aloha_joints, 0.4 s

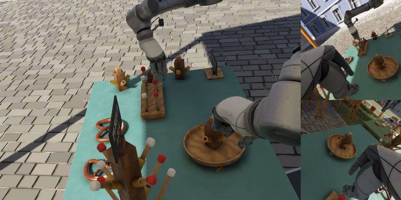R joints 46 66 -40 92 111 -82 -65, 595 -353 201, -5 -2 -100, -9 100 -2, 15, tips 15 28 134, 17 72 135, 6 47 80, -11 43 71. L joints 64 76 -57 111 128 -50 -37, 579 206 322, -8 -28 -96, -27 93 -25, 12, tips 15 -31 134, 16 -71 136, 7 -47 80, -11 -44 71. Torso joints 725. Base. Camera 835 669 772, -15 -83 -54, -96 26 -13
[1.116, 1.332, -1.001, 1.938, 2.240, -0.867, -0.641, 0.11, 0.015, -0.031, 0.134, 0.016, -0.071, 0.136, 0.007, -0.047, 0.080, -0.011, -0.044, 0.071, 0.811, 1.147, -0.699, 1.604, 1.945, -1.438, -1.131, 0.15, 0.015, 0.028, 0.134, 0.017, 0.072, 0.135, 0.006, 0.047, 0.080, -0.011, 0.043, 0.071, 0.725, 0.000, 0.000, 0.000]

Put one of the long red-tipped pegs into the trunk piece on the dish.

[1.117, 1.332, -1.001, 1.937, 2.240, -0.868, -0.641, 0.12, 0.015, -0.031, 0.134, 0.016, -0.070, 0.136, 0.007, -0.047, 0.080, -0.011, -0.044, 0.071, 0.759, 1.163, -0.655, 1.477, 1.941, -1.401, -1.244, 0.17, 0.014, 0.026, 0.134, 0.016, 0.074, 0.135, 0.006, 0.047, 0.080, -0.011, 0.043, 0.071, 0.725, 0.000, 0.000, 0.000]
